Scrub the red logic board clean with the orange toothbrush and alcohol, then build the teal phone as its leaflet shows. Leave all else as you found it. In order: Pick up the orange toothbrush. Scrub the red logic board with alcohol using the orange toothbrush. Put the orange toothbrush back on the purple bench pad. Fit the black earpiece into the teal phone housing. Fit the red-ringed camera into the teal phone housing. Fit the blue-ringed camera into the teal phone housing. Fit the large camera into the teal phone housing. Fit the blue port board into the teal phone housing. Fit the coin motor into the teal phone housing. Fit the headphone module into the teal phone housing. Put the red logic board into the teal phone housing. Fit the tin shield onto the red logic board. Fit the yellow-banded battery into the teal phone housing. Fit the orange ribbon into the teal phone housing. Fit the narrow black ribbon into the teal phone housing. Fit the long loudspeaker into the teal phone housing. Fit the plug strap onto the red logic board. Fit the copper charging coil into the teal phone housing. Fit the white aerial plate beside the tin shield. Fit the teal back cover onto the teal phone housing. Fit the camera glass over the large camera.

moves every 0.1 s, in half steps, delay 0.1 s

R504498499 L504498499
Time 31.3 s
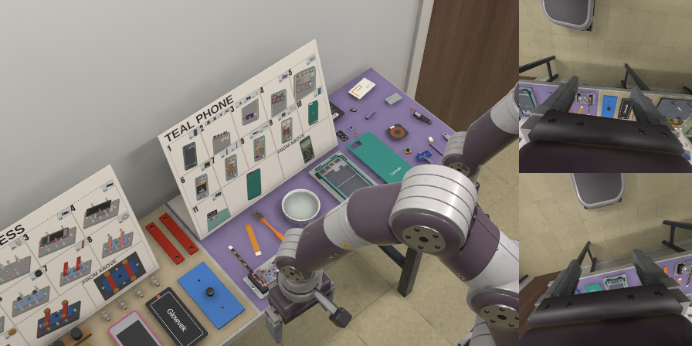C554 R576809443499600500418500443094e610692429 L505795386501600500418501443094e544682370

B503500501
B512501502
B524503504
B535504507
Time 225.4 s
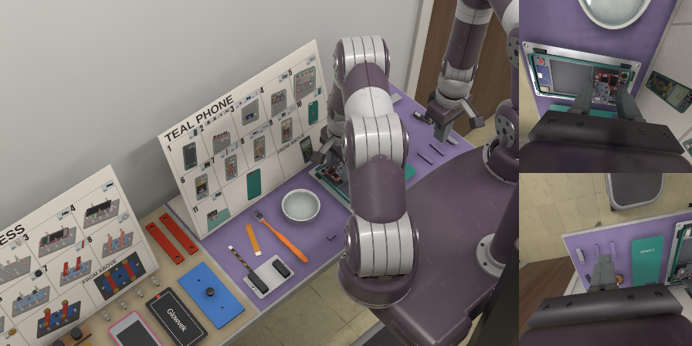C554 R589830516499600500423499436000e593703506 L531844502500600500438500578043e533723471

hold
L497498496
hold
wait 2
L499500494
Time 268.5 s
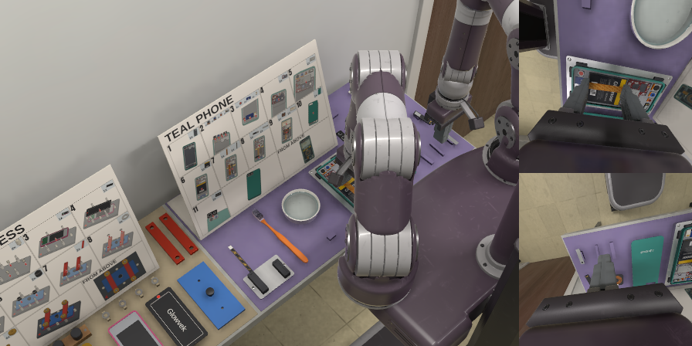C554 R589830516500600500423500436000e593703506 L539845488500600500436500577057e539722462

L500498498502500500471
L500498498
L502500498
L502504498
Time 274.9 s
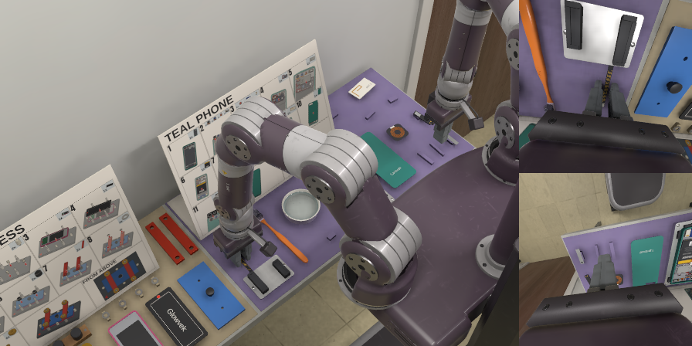C554 R589830516500600500423500436000e593703506 L474850447500600500421500438016e488724437

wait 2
L502500498500500500496
hold
L500500498500500500497
hold
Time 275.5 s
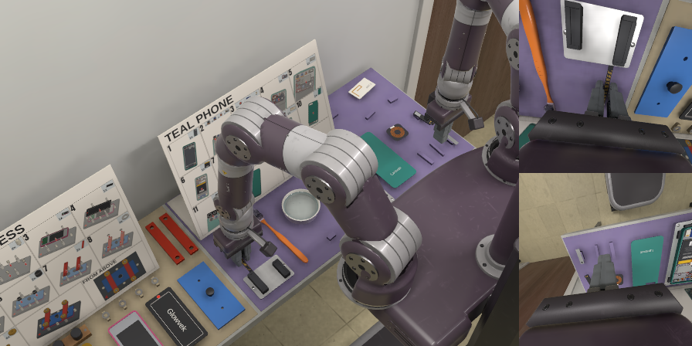C554 R589830516500600500423500436000e593703506 L474850447500600500421500439012e488724437

L502500500500500500497
hold
L500496498
L502476498
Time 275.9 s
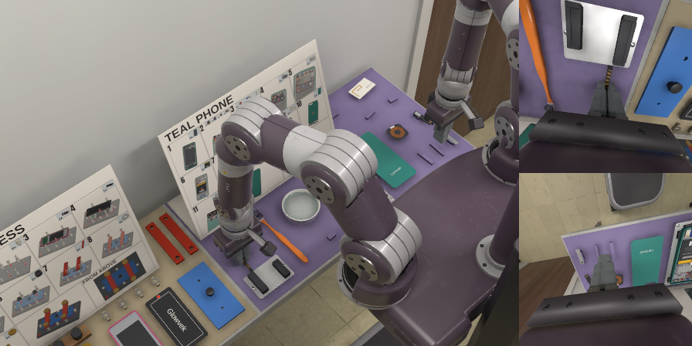C554 R589830516500600500423500436000e593703506 L475850447500600500421500439007e488724437

L506456501
L532452518
L560460538
L581476550
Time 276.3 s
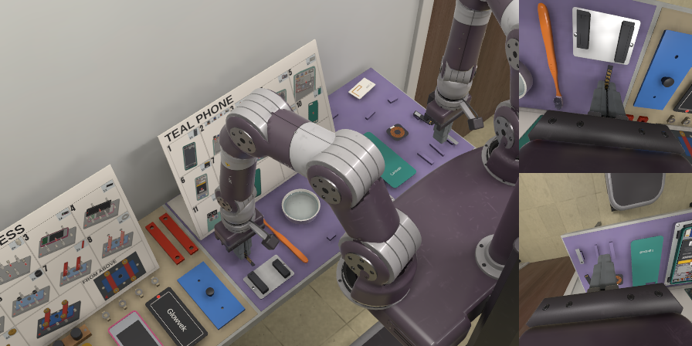C554 R589830515500600500423500436000e593703506 L477843449500600500421500438007e492718437

L590492558
L595498560502498498500
L596498559e572500537
L596498559
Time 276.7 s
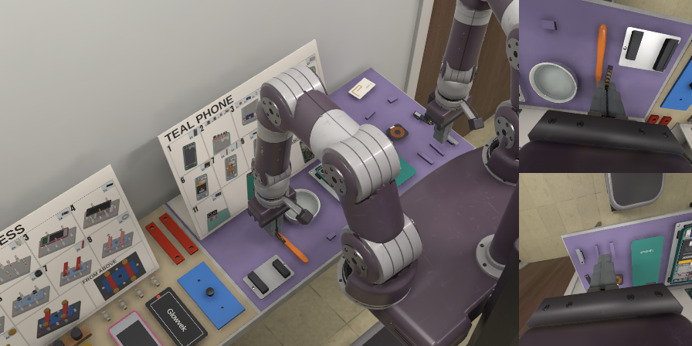C554 R589830516500600500423500436000e593703506 L495840461499600499421499438007e505715446

L596496559
L596496559502498498500
L597498561
L598498559
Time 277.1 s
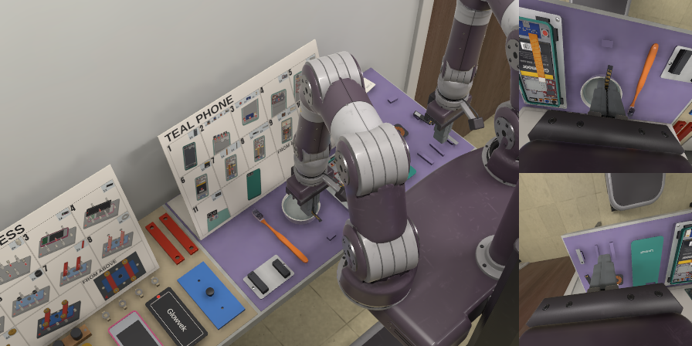C554 R589830516500600500423500436000e593703506 L515839474499600500422499437007e521715454

L596496559
L594500558502498498500
L588506555
L560520536
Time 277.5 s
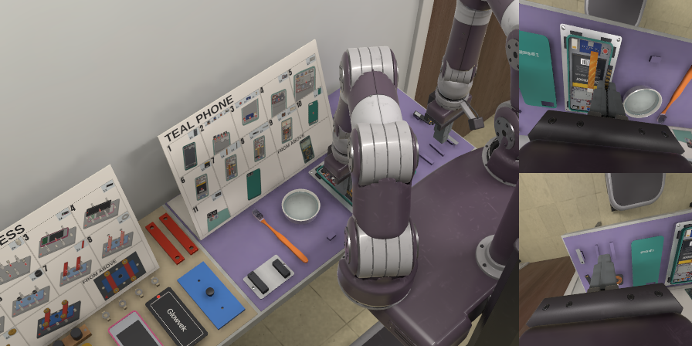C554 R589830516500600500423500436000e593703506 L535839487499600500423499437007e536717459

L529530515
L509522504
L502508498
hold
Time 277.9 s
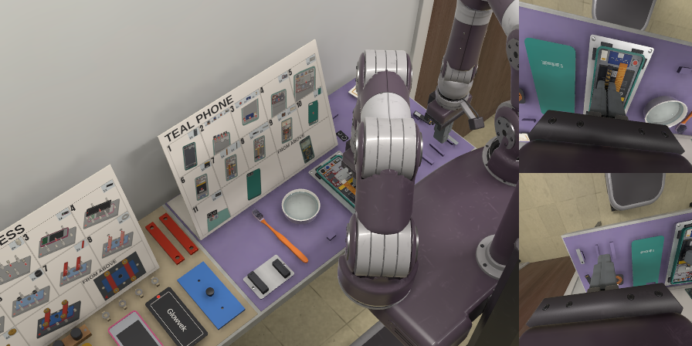C554 R589830516500600500423500436000e593703506 L543844492499600500423499436007e541723463

hold
hold
hold
L497500496
L499502492
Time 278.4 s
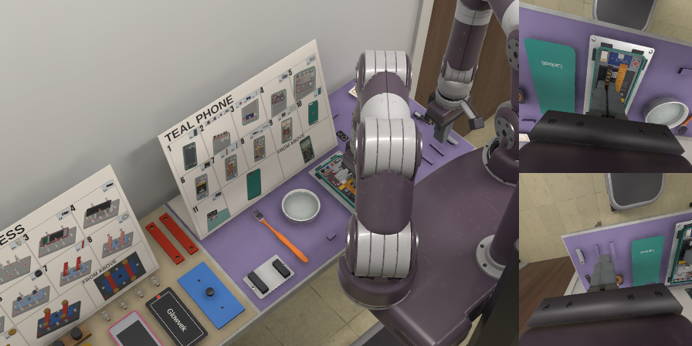C554 R589830516499600500423500436000e593703506 L543844492500600500423500436007e541723463

L498504490
L499504492
hold
hold
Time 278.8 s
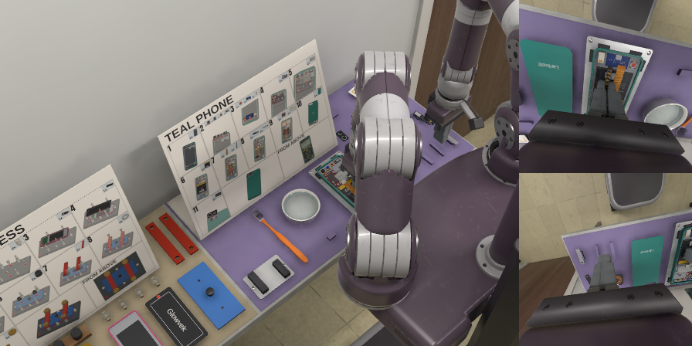C554 R589830516500600500423500436000e593703506 L543845491500600500423500436007e541724463

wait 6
L499498496
hold
hold
hold
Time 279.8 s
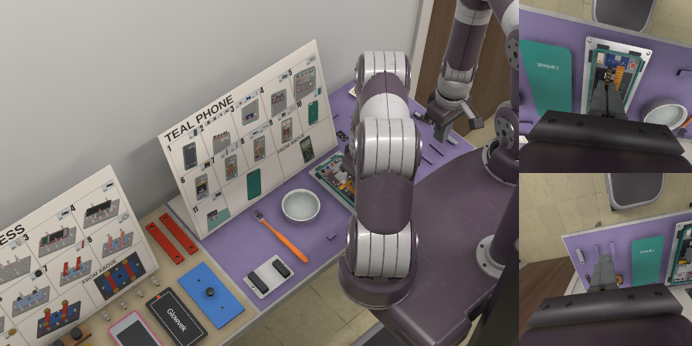C554 R589830516500600500423500436000e593703506 L543845491500600500423500436007e541724463

L500498498500500500506
hold
hold
hold
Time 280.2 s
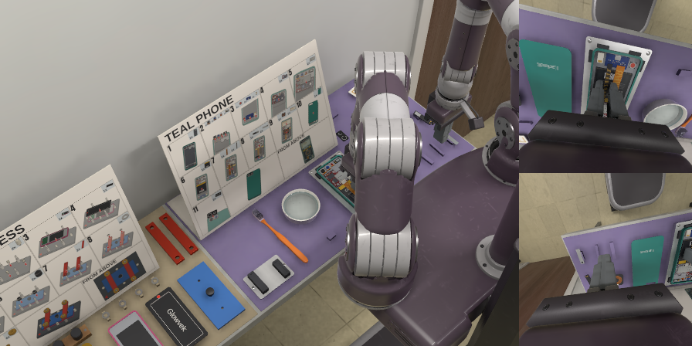C554 R589830516500600500423500436000e593703506 L543845491500600500423500436013e541724463

hold
L500494498
L500492498
hold
L499498496500502500487
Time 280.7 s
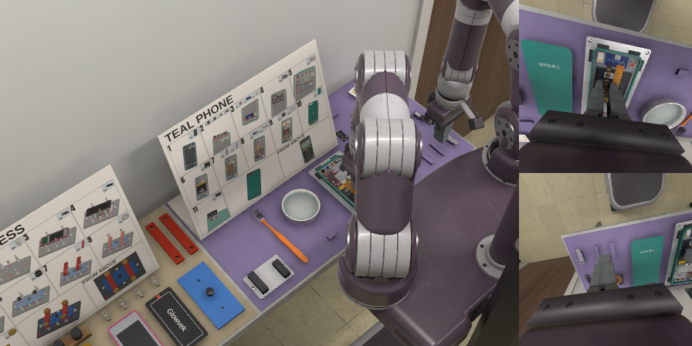C554 R589830516500600500423500436000e593703506 L543845491500600500423500436013e541723462

L499502496
L500504498
L500506498
hold
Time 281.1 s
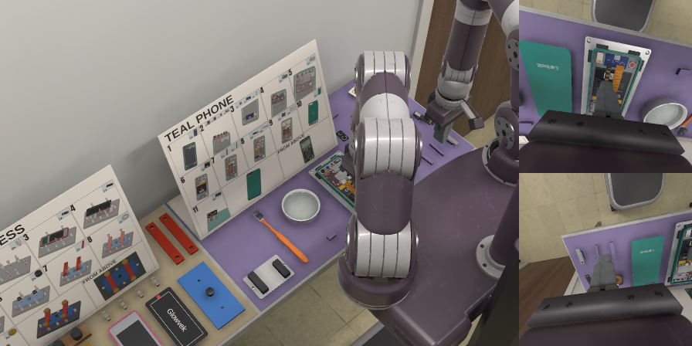C554 R589830516500600500423500436000e593703506 L543845491500600500422500437000e541724463

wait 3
L500506498
L500510498
L500514498
L500516498
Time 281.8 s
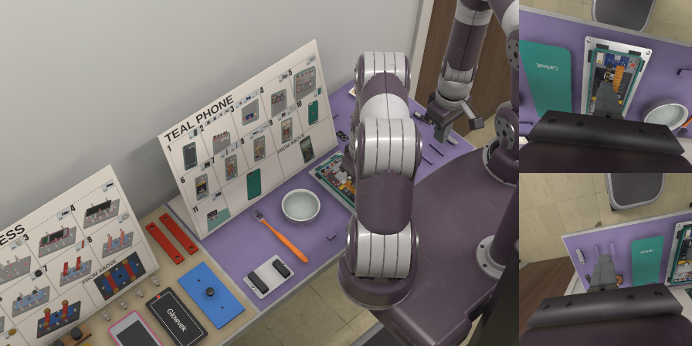C554 R589830516499600500423500436000e593703506 L543846491500600500422500437000e541724463

L500516498
hold
hold
R498492511502496502510 L499496496
R497488525505492505518 L497476493
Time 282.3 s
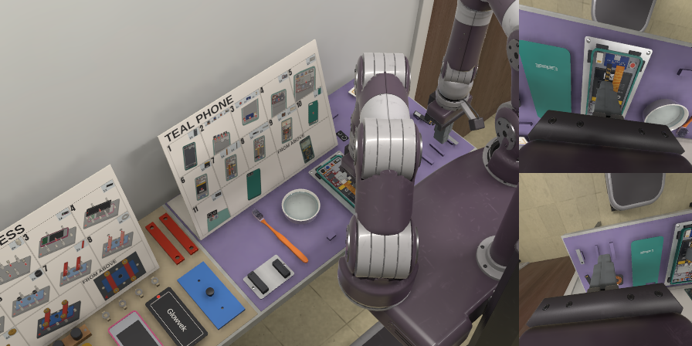C554 R589830515499600500423500436000e593703506 L543846491500600500422500437000e541724463

R495502550510486508500 L479458473
R496522568514480512514 L458452449
R494530578517476513500 L442462429
R493532581517476513512 L435474423
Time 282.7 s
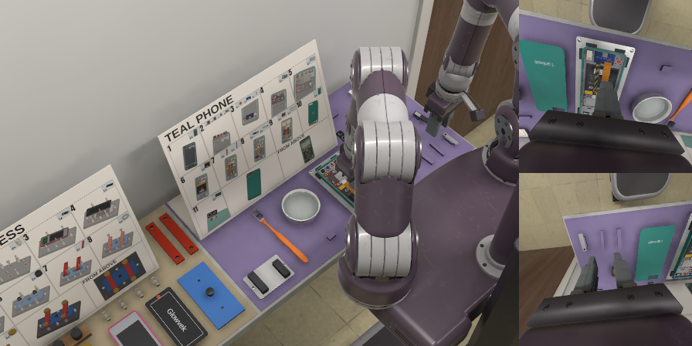C554 R589832526493600506430500429032e598707503 L538839485500600500422500437000e538717458

R492536577516478511500 L432482421
R494540566516480511500e516564507 L432482421e474486482
R497536541512488508500e508548513 L432482421
R499528516 L432480421
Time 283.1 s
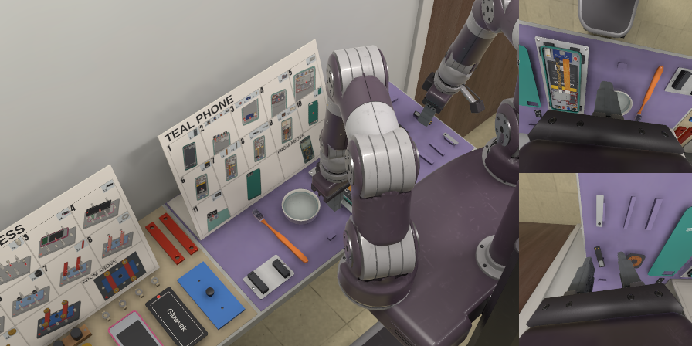C554 R587840542483597515443502418044e602721503 L524834469500600500422500437000e527709451

R498514502 L432480419
L432482417
L432482419
L437484424498500500500
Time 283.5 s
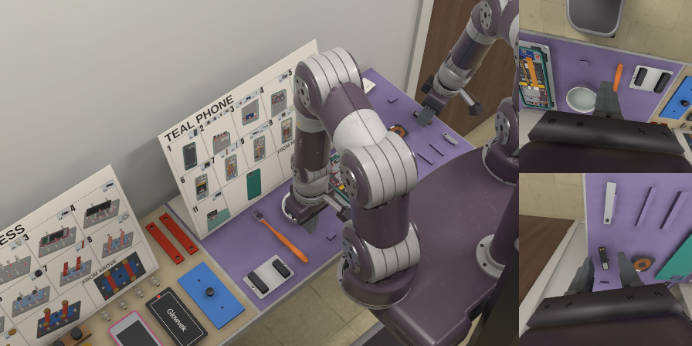C554 R587844545481597517444503417044e603726504 L510830452500600500422500437000e515704442

R500500498 L453496446
L470506469
L485504486
hold
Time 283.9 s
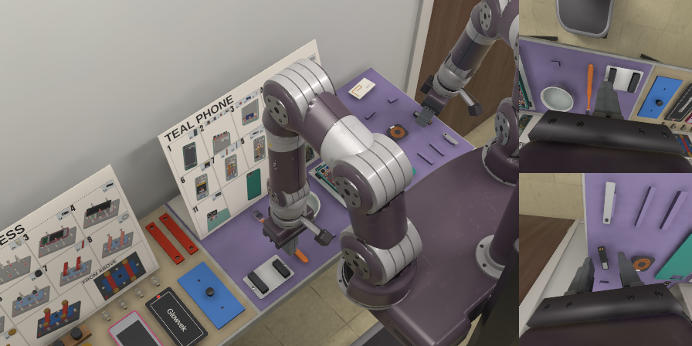C554 R587844545481597517444504417044e603726504 L500830440500600500422500437000e505703435

hold
hold
L498498498
hold
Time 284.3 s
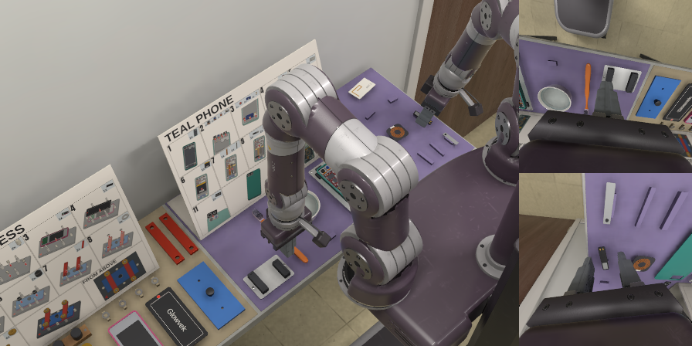C554 R587844545481597517444504417044e603726504 L500830440500600500422500437000e506703433

R500498498
hold
R500498498
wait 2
R506504501498500500475
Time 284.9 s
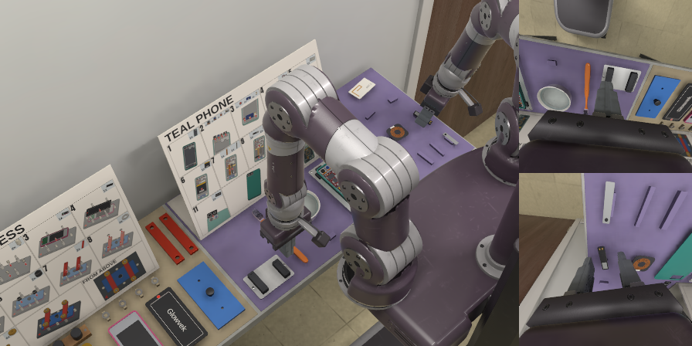C554 R587844545481597517444504417044e603726504 L500830440500600500422500437000e506703433

R509508502498500502500
R505512503
R500514502e500514510
R498514500500500500500e498512513
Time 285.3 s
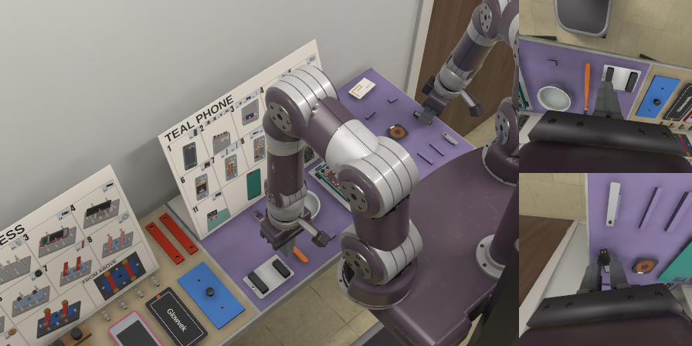C554 R588847545480597516444502417019e603728505 L500830440500600500422500437000e506703433

R498512500
R500506500
hold
hold
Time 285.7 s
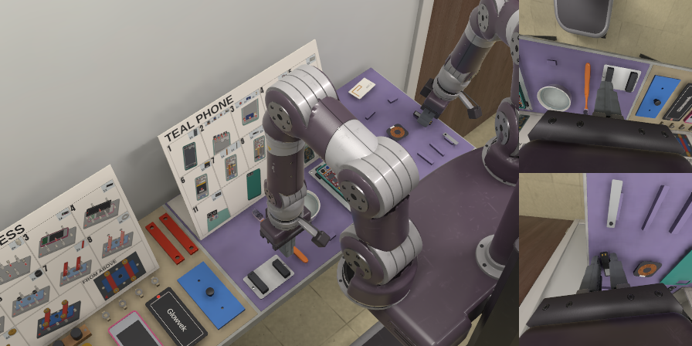C554 R587849546480597515444502417019e603730507 L499830440500600500422500437000e506703433

hold
hold
R500500498500500500496
hold
R500500500502500500496
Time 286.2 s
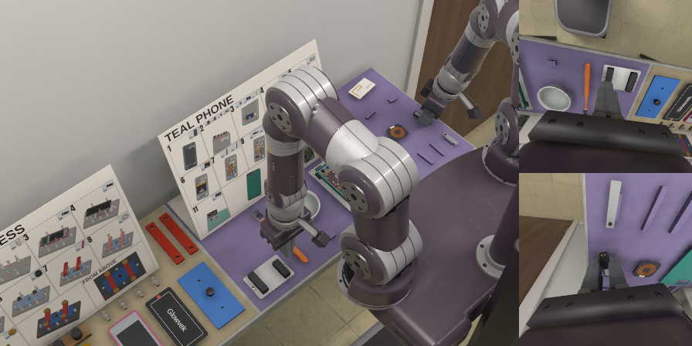C554 R587849545480597515444502417015e603730507 L499830440500600500422500437000e506703433

R500500500500500500496
R500500502500500500497
hold
R496498503502500500497
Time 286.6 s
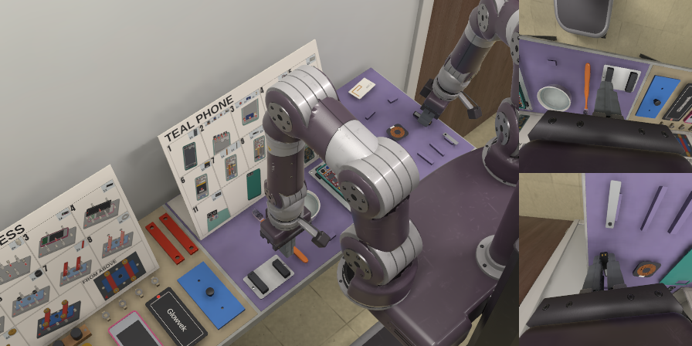C554 R587849545480597515444502417013e603730507 L500830440500600500422500437000e506703433

R491492508502500500497
R484476503500506500497
R479456486496514501497
R470456459494532501497
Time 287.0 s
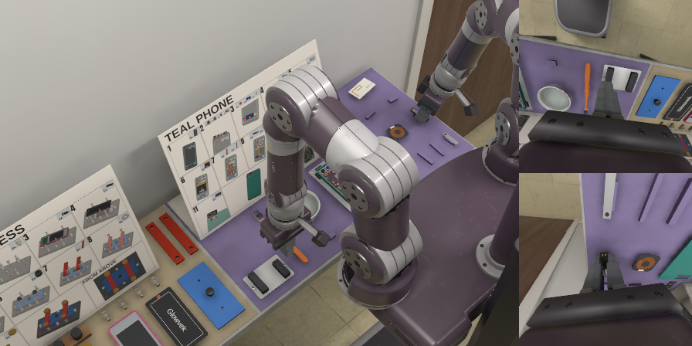C554 R585845546481597516441502419012e602728507 L500830440500600499422500437000e506703433

R456476429492556499497
R449494410490570500497
R446500404488574500497
R446500404486574501497
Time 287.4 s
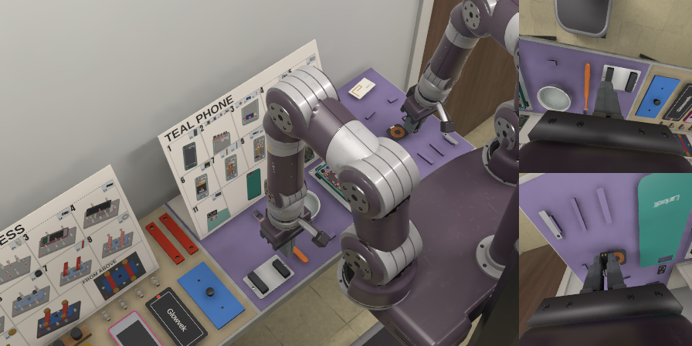C554 R575841531488598517413498450012e593719500 L499830440500600500422500437000e506703433

R446500404486574501497
R445500402488574502497
R445500402488574502497
R446500404486574503497
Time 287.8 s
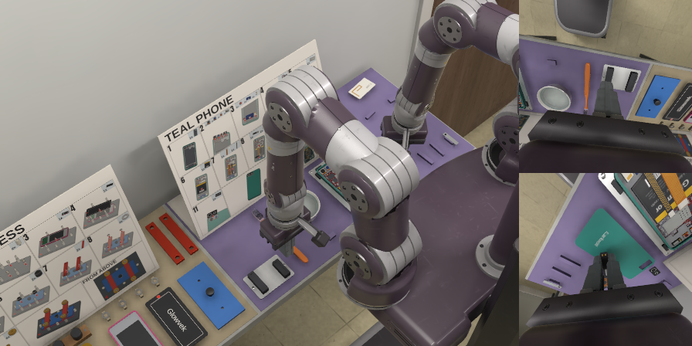C554 R563841511496599513400495504012e580717491 L499830440500600500422500437000e506703433

R444500405486574503497
R441500403486574501497
R443500403486574501497
R452506419488562502497
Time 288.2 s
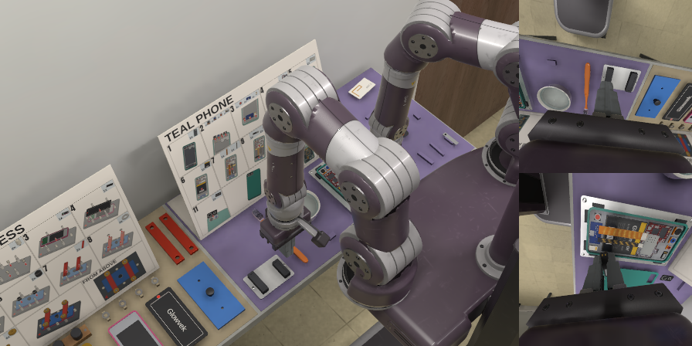C554 R550841490501600505418498557012e563715483 L499830440500600500422500437000e506703432

R467514445492540501497
R484516470494522503497
R496508489496510503497
R500502498498502502497
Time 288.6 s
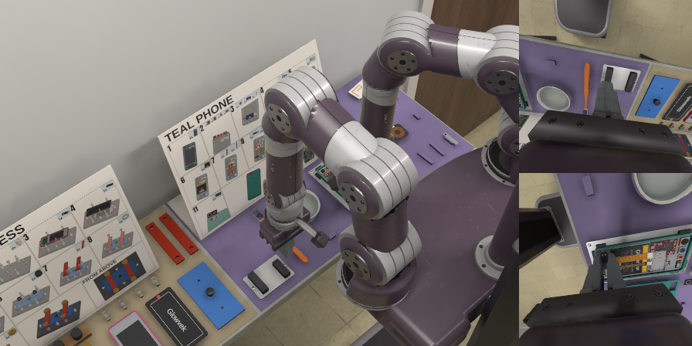C554 R544844479501600501436500577012e553717476 L499830440500600500422500437000e506703433

R502500498500500500497
R502498498500500500497
R502498500500498502497
R502498500500498502497
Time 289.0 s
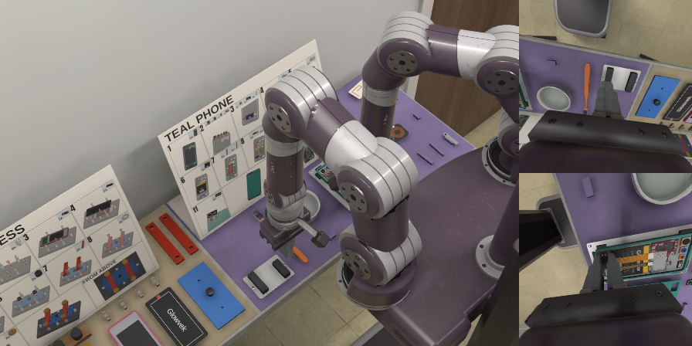C554 R544844479501600500436500577012e552717476 L499830440500600500422500437000e506703433

R502498500500500500505
hold
hold
hold
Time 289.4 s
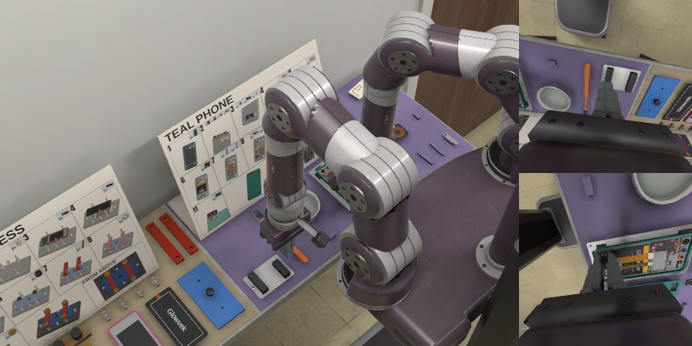C554 R544844479501600500436500577012e553717476 L499830440500600500422500437000e506703433

R506500497
R509502496
R509504496
R507506497
hold
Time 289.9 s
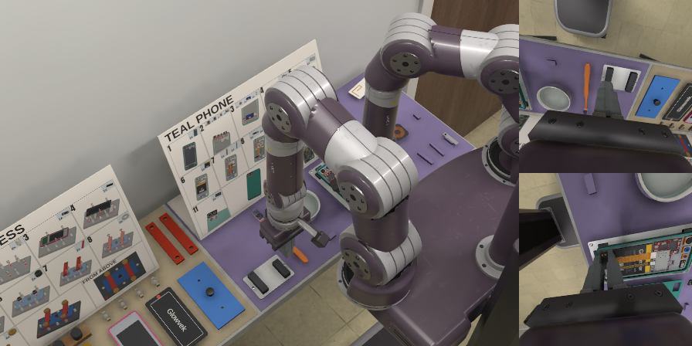C554 R545844479501600500436500577012e554718476 L499830440500600500422500437000e506703433

hold
hold
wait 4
R504500501
hold
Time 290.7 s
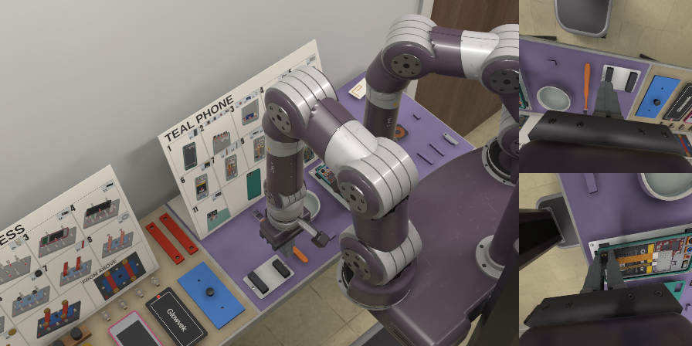C554 R546845479501600500436500577012e554718476 L499830440500600500422500437000e506703433

R502498500
hold
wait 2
R500498498
hold
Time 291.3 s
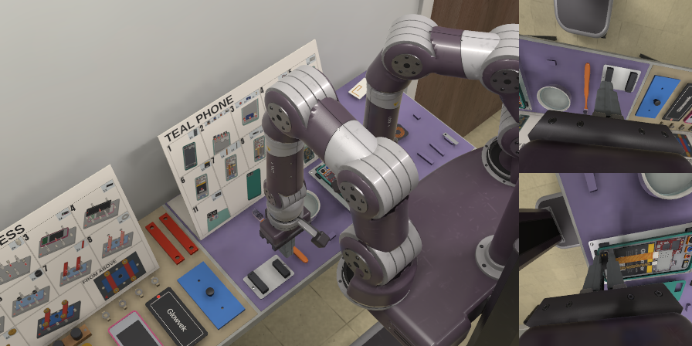C554 R546845479501600501436500577012e554718476 L499830440500600500422500437000e506703433

hold
hold
R502500500500500500510
R502500500500500500505
hold
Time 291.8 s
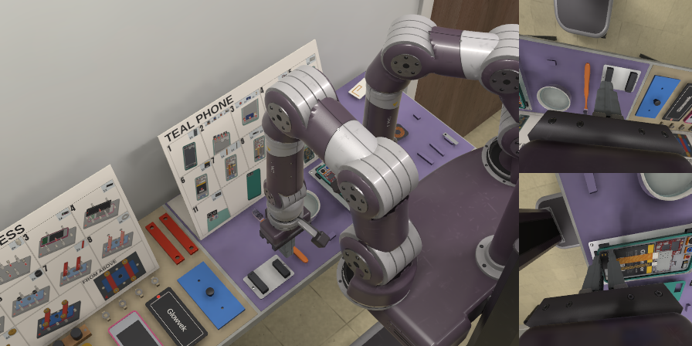C554 R546845479501600500436500577021e554718476 L499830440500600500422500437000e506703433

hold
R502496500
R502492500
R502492500
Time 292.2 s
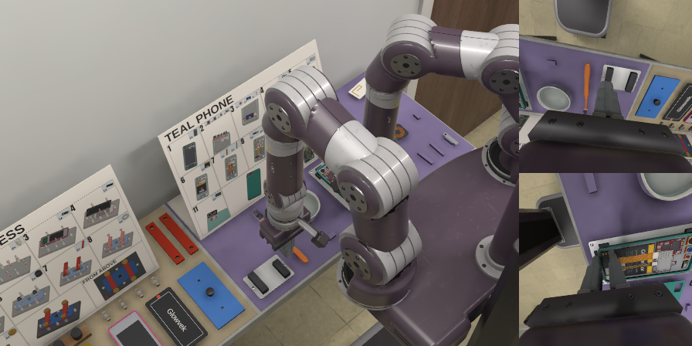C554 R546845479501600500436500577017e554718476 L499830440500600500422500437000e506703433

R502496502
R505498507500500502483
R508500511
R508502509
